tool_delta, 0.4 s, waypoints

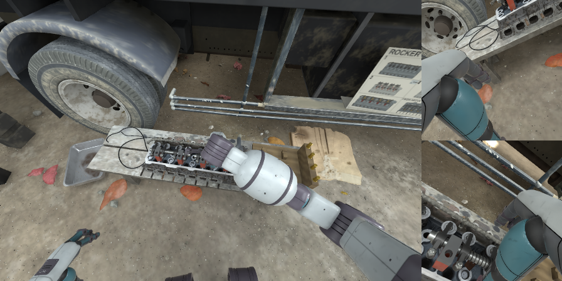R 22 653 383, 1 100 1, 18 -1 98, 79, tips 22 -8 153, 24 127 154, 7 55 101. L -431 696 -18, 0 100 0, 10 0 -100, 119, tips 21 13 152, 30 -130 154, 6 -130 154. Base. Head -6 55. Camera 1189, 0 82 57, 100 0 0

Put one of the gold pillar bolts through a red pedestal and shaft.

R496500500500500501502t500501500i498499500m501499492 B500500500
